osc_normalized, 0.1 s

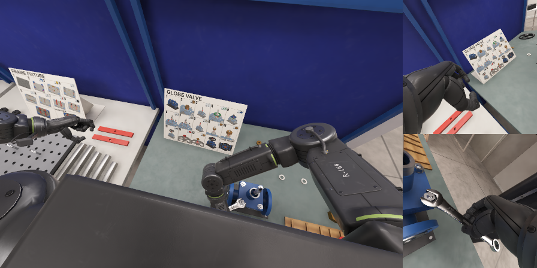R 169 -55 139, -3 -2 -100, -84 -53 4, 12, tips 12 25 104, 21 50 105, 5 50 105, -8 36 47, -18 35 42. L 301 482 319, 0 -40 -92, -93 33 -14, 15, tips 14 -20 90, 14 -59 92, 6 -36 62, -8 -34 55, -18 -33 50. Base. Head 13 59. Camera 118 18 795, 50 11 -86, 22 -98 0

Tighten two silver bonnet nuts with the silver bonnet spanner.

[0.013, 0.006, -0.002, -0.003, 0.010, -0.040, 0.99, 0.000, 0.000, 0.000, 0.000, 0.000, 0.000, 0.000, 0.000, 0.000, 0.000, 0.000, 0.000, 0.000, 0.000, 0.000, 0.000, 0.000, 0.000, 0.000, 0.000, 0.000, 0.63, 0.000, 0.000, 0.000, 0.000, 0.000, 0.000, 0.000, 0.000, 0.000, 0.000, 0.000, 0.000, 0.000, 0.000, 0.000, 0.000, 0.000, 0.000, 0.000, 0.000]
